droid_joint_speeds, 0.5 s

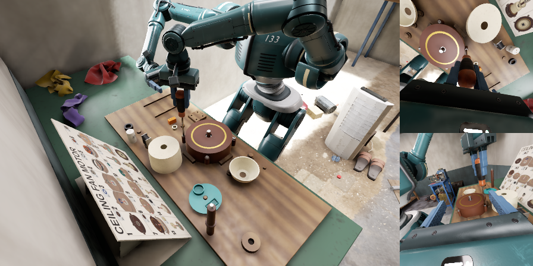R joints 110 72 -139 110 -163 -58 54, 382 -174 1010, 3 100 1, 100 -3 0, 100. L joints 132 1 -125 83 -41 70 91, 449 -23 1040, 1 -1 -100, 53 -85 1, 29. Torso joints 361. Base. Camera 784 460 1485, -46 -54 -71, -75 66 -1

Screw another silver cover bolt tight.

[0.00, 0.00, 0.00, 0.00, 0.00, 0.00, 0.00, 0.09, -0.24, 0.12, 0.32, -0.01, -0.36, 0.22, -1.76, 1.00, 0.000, 0.000, 0.000, 0.000]
